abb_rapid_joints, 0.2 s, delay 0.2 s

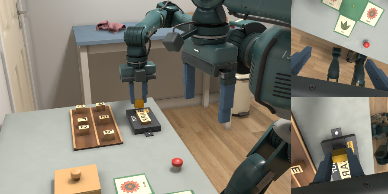R joints 121 62 -117 115 -76 86 149, 402 -281 63, -1 0 -100, -99 17 1, 29. L joints 134 35 -110 89 -55 98 -130, 448 175 239, 0 0 -100, 0 -100 0, 110. Torso joints 259. Base. Camera 783 671 502, -36 -85 -39, -92 40 -2
T_ROB_R: MoveAbsJ [121.5,61.9,-116.9,114.9,-76.3,85.7,148.7], vmax, fine, tool0;
T_ROB_R: g_MoveTo 29.0;
T_ROB_L: MoveAbsJ [133.9,34.9,-109.7,88.7,-55.1,98.2,-129.9], vmax, fine, tool0;
T_ROB_L: g_MoveTo 110.0;
Set_torso [258.8];
Set_base [0.0,0.0,0.0];

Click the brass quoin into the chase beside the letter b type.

T_ROB_R: MoveAbsJ [121.0,62.1,-117.1,115.2,-76.8,85.3,148.9], vmax, fine, tool0;
T_ROB_R: g_MoveTo 16.3;
Set_base [-0.1,-0.1,0.0];
